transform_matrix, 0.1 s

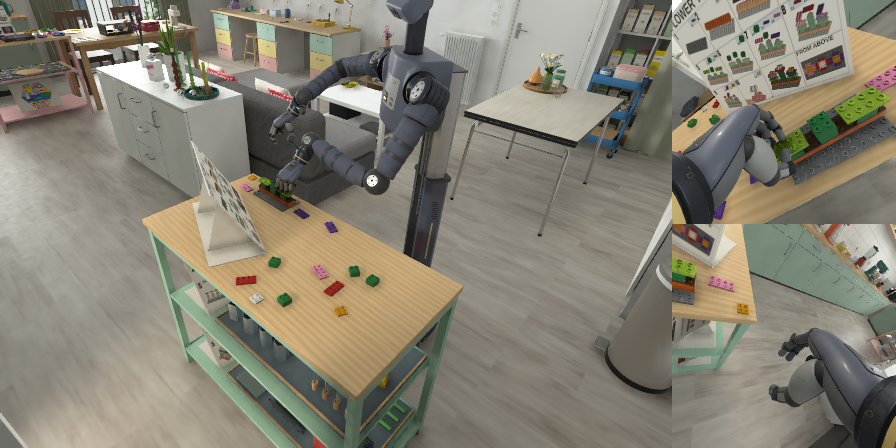R 507 -312 116, -1 0 -100, 100 -4 -1, 48, tips 15 15 124, 24 78 125, 6 78 125, -10 40 66, -21 39 60. L 544 58 63, 5 -10 -99, -86 -51 1, 6, tips 17 -30 106, 18 -59 108, 7 -43 74, -10 -40 66, -21 -39 60. Base. Camera 697 1470 893, -20 -79 -57, -97 23 3
right matrix: 0.041 0.999 -0.006 0.507 0.999 -0.041 0.001 -0.312 0.001 -0.006 -1.000 0.116; gripper: 0.048; thumb: 0.015 0.015 0.124; index: 0.024 0.078 0.125; middle: 0.006 0.078 0.125; ring: -0.010 0.040 0.066; little: -0.021 0.039 0.060
left matrix: 0.512 -0.857 0.051 0.544 -0.851 -0.515 -0.100 0.058 0.112 0.008 -0.994 0.063; gripper: 0.006; thumb: 0.017 -0.030 0.106; index: 0.018 -0.059 0.108; middle: 0.007 -0.043 0.074; ring: -0.010 -0.040 0.066; little: -0.021 -0.039 0.060
base: 0.000 0.000 0.000

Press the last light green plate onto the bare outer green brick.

right index: 0.023 0.078 0.125
left matrix: 0.512 -0.857 0.052 0.544 -0.851 -0.515 -0.100 0.058 0.112 0.007 -0.994 0.053; gripper: 0.000; thumb: 0.017 -0.034 0.106; index: 0.018 -0.054 0.108; ring: -0.010 -0.041 0.066; little: -0.021 -0.039 0.059
